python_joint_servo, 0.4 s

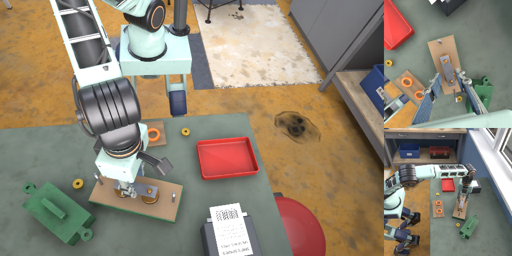R joints 38 43 56 78 -35 77 -52, 588 -45 115, 1 0 -100, 94 -34 1, 42. Torso joints 238. Base. Camera 798 14 660, -53 15 -84, 13 99 9
arm.servo_j([0.667, 0.744, 0.984, 1.368, -0.618, 1.342, -0.904])
arm.gripper.move(0.042)
torso.move(0.238)
base.move(0.000, 0.000, 0.000)

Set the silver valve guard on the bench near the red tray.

arm.servo_j([0.667, 0.755, 0.974, 1.387, -0.626, 1.315, -0.899])
